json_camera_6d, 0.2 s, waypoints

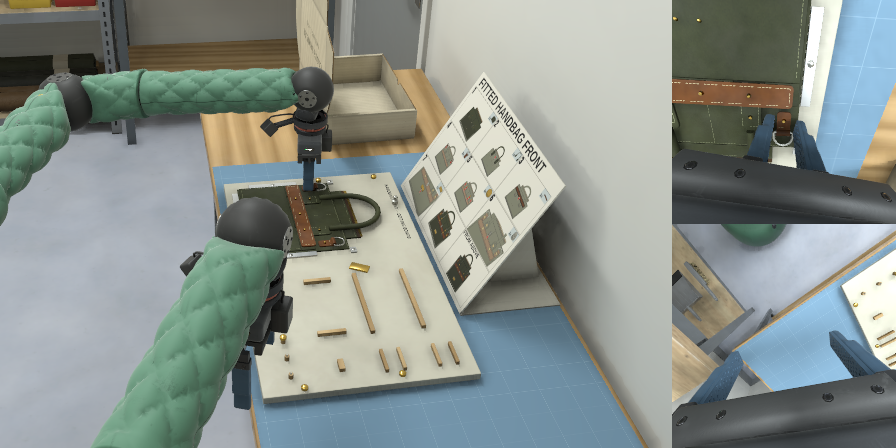R -104 182 1208, -4 81 58, 18 -56 81, 110. L -57 -91 1946, -4 81 58, -2 -58 81, 26. Base. Camera 1101, 4 -81 -58
{"right": {"position": [-0.104, 0.182, 1.208], "rotation": [-0.982, -0.143, 0.124, 0.184, -0.564, 0.805], "gripper": 0.110}, "left": {"position": [-0.057, -0.091, 1.946], "rotation": [-0.999, -0.022, -0.044, -0.023, -0.581, 0.813], "gripper": 0.026}, "base": [0.000, 0.000, 0.000]}

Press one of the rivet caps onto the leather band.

{"right": {"position": [-0.104, 0.182, 1.208], "rotation": [-0.982, -0.143, 0.124, 0.184, -0.563, 0.806], "gripper": 0.110}, "left": {"position": [-0.055, -0.106, 1.938], "rotation": [-0.968, -0.178, 0.174, 0.245, -0.554, 0.796], "gripper": 0.026}, "base": [0.000, 0.000, 0.000]}
